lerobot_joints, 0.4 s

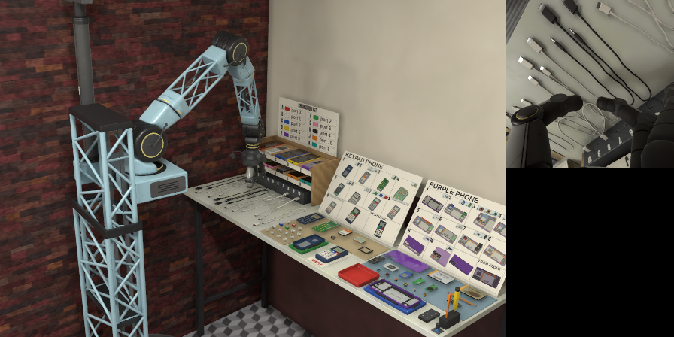R joints -4 49 15 105 -24 28 -6, 680 184 77, 0 1 -100, 74 67 1, 21, tips 0 -23 158, 30 125 157, 0 21 160, -30 125 157. Torso joints 653. Camera -783 -1841 1063, 55 76 -34, 81 -58 1
{"j1.pos": -4.4, "j2.pos": 49.0, "j3.pos": 15.5, "j4.pos": 105.4, "j5.pos": -24.1, "j6.pos": 28.4, "j7.pos": -6.0, "grip.pos": 14, "thumb_x.pos": 0.0, "thumb_y.pos": -23.2, "thumb_z.pos": 157.7, "index_x.pos": 30.3, "index_y.pos": 124.6, "index_z.pos": 156.7, "middle_x.pos": 0.0, "middle_y.pos": 20.9, "middle_z.pos": 160.3, "ring_x.pos": -30.3, "ring_y.pos": 124.6, "ring_z.pos": 156.9, "t1.pos": 652.6}

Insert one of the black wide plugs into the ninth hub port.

{"j1.pos": -16.7, "j2.pos": 48.2, "j3.pos": 6.3, "j4.pos": 106.2, "j5.pos": -8.0, "j6.pos": 30.4, "j7.pos": 30.7, "grip.pos": 14, "thumb_x.pos": 0.0, "thumb_y.pos": -23.0, "thumb_z.pos": 157.7, "index_x.pos": 30.3, "index_y.pos": 124.2, "index_z.pos": 157.1, "middle_x.pos": 0.0, "middle_y.pos": 20.5, "middle_z.pos": 160.3, "ring_x.pos": -30.3, "ring_y.pos": 124.7, "ring_z.pos": 157.5, "t1.pos": 652.3}
